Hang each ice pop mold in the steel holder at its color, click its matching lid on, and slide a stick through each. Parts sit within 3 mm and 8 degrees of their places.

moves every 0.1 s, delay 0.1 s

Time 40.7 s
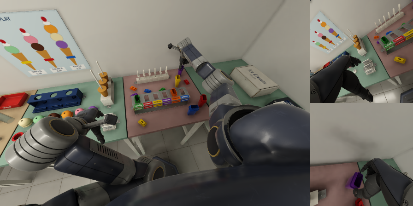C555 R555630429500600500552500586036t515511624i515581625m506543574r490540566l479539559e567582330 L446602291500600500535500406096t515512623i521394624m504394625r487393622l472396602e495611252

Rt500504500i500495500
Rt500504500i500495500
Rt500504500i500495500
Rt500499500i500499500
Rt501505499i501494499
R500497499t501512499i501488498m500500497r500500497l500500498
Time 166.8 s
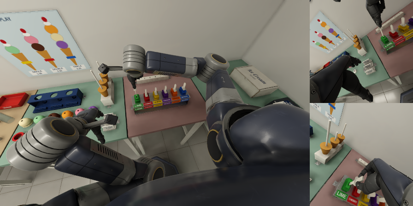C555 R473599348497600501480498598005t515530624i516557626m507545563r490543556l478542551e555566336 L447602291500600500535500406096t515512623i521394624m504394625r487393622l472396602e495612252

R500506499
R500509499
R500513499e501505499
R500518499e504506499
R500521498
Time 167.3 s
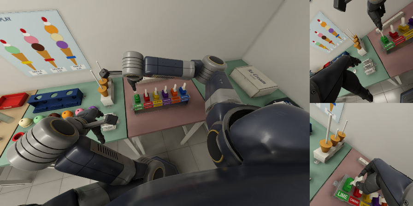C555 R473605349498600501480498598005t515530624i516557626m507545563r490543556l478542551e556569336 L447602291500600500535500406096t515512623i521394624m504394625r487393622l472396602e495612252

R499522498
R500520499
R500515499
R500509499
R500504499
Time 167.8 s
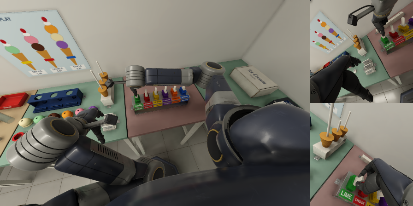C555 R473616348498600501480498598005t515530624i516557626m507545563r490543556l478542551e557575335 L447602291500600500535500406096t515512623i521394624m504394625r487393622l472396602e495612252

R499502499
hold
hold
hold
Rt501505499i501495499
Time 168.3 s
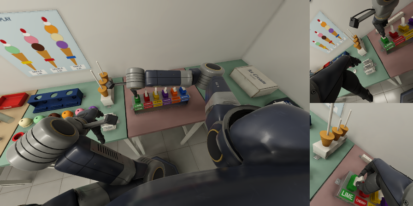C555 R473617348498600501480498598005t515530624i516557626m507545563r490543556l478542551e557575335 L447602291500600500535500406096t515512623i521394624m504394625r487393622l472396602e495612252

R500499499t499500500i500499500
R500498499t500498500i500501500
R500498498t500497500i500503500
R500497498t500497500i499504500
R500495499t500493500i499511500m500500502r500499502l500499501
R500490499t500486500i499518499m500499505r501496504l500500503e500491502
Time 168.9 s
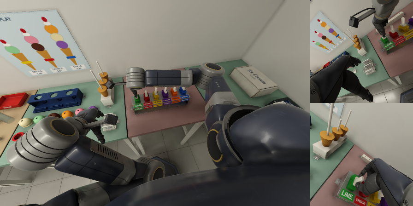C555 R473616348497600501480498598011t515526624i515561626m507545563r490543556l478542551e557575335 L447602291500600500535500406096t515512623i521394624m504394625r487393622l472396602e495612252

R501484498t501479500i500523499m500499504r500499505l501499503
R505472497t500475500i500525500m499499507r500499503l501498506
R511462494t500477499i500522500m499500506r500501505
R523456489t500483498i500520498l500500503e516480499
R534454486m500500502l500500502e527470496
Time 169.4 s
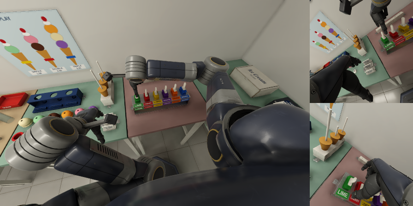C555 R479599346497600501480498598065t515492624i515600625m506544573r490541564l478539558e561566335 L447602291500600500535500406096t515512623i521394624m504394625r487393622l472396602e495612252

R539456485m500500501r500500502e538453489
R539461484e541451483
R532472486r500499501l501500501e533472484
R523485490r500499501e522490488
R512497494e513497493
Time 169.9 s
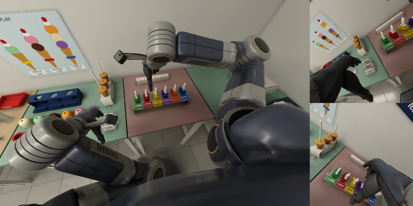C555 R496582340497600502480498598071t515488623i515606624m506544574r490541566l479539560e578549328 L446602291500600500535500406096t515512623i521394624m504394625r487393622l472396602e494612252

R503503497e506495496
R500503499
hold
hold
hold
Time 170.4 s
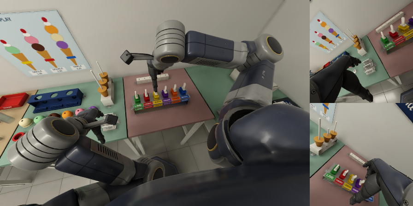C555 R499583339498600501480498598071t515488623i515606624m506544574r490540566l479539560e580548327 L446602291500600500535500406096t515512623i521394624m504394625r487393622l472396602e495612252

hold
R499500498
hold
hold
hold
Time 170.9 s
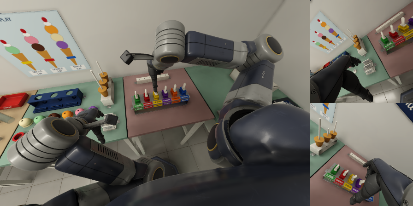C555 R498583339498600501480498598071t515488623i515606624m506544574r490540566l479539560e580548327 L446602291500600500535500406096t515512623i521394624m504394625r487393622l472396602e495612252

hold
hold
hold
hold
hold
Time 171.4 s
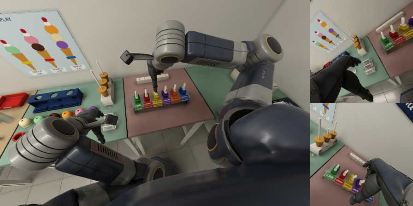C555 R498583339498600501480498598071t515488623i515606624m506544574r490540566l479539560e580548327 L446602291500600500535500406096t515512623i521394624m504394625r487393622l472396602e495612252

done
